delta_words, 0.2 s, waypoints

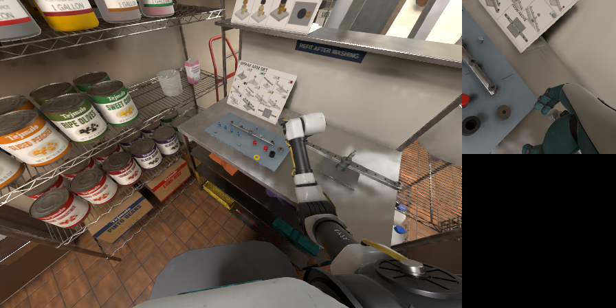R 309 537 539, 1 100 -1, 33 0 94, 56, tips 15 11 125, 24 82 126, 6 82 126, -10 40 66, -22 39 59. Base. Camera 1525, 0 76 66, 100 0 0

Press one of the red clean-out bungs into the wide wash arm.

R left 92 down 16 away 34 tipaway 1 ccw 8t500499500i500500500m500500500r500500500l500500499 B500500500
